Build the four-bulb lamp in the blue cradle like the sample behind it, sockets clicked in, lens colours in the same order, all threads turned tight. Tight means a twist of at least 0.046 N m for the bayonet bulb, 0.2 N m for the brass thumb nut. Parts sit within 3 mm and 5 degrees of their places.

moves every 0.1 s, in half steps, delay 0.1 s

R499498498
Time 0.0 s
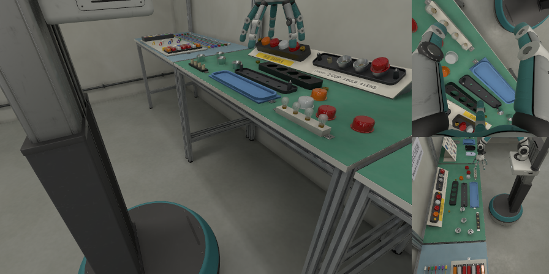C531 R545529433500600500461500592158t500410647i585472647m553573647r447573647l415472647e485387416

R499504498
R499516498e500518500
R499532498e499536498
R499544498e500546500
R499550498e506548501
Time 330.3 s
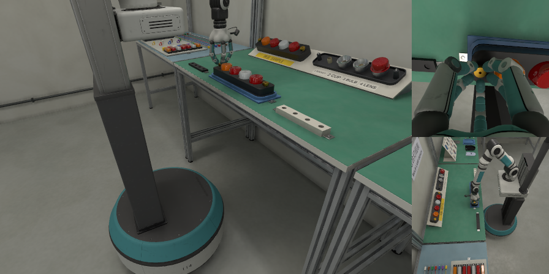C531 R513570542500600500469500405027t500478647i520494646m513517646r487517646l480494646e487414513

R499498498500396500500
R499498498500396500500
R499500498500398500500
R499500496501396502500
R500498497501396502500
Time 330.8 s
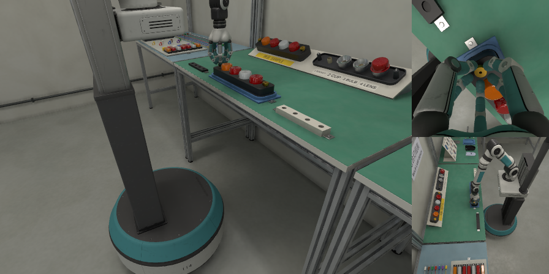C531 R513571542500600500570500428028t500478647i521493647m513518647r487518647l479494647e487414513

R499498498500398500500
R499498498502396499500
R499498496500396500500
R500498497500396500500
R499500498500396500500
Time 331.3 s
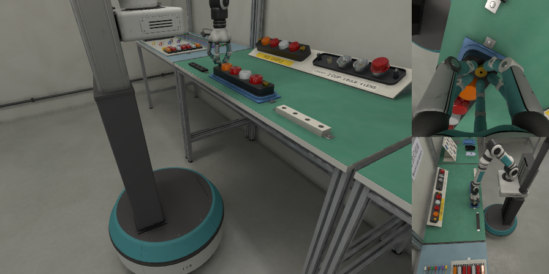C531 R513570541500600500600500509028t500478647i521493647m513518647r487517647l479494647e487413513

R499500498500398500500
R499498498500398500500
R500498497500396500500
R500498497500396500500
R499498498500396500500
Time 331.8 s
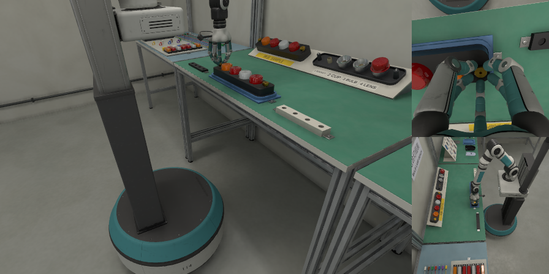C531 R513570542500600500538500593028t500478647i521493647m513518647r487518647l479494647e487414513

R499498498500396500500
R498498497500396500500
R498498497500396500500
R500498497500398500500
R500498497500398500500
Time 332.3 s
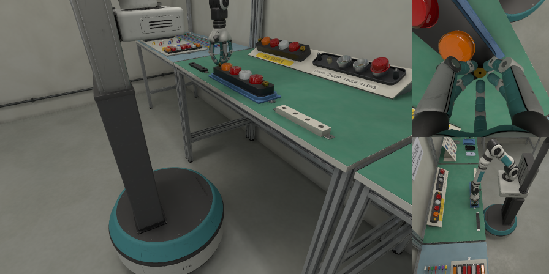C531 R513570542500600500451500587028t500478647i521493647m513518647r487518647l479494647e486413513

R499500498500396500500
R499500498500396500500
R499498498500396500500
R499498496500396500500
R499498496500396500500
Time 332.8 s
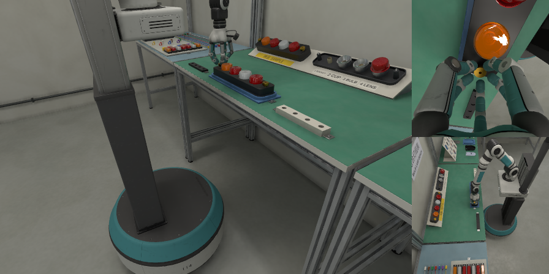C531 R513570542500600500400500507028t500478647i521493647m513518647r487518647l479494647e487414513

R499498498500398500500
R499498498501410502500
R499498498501448502500
hold
hold
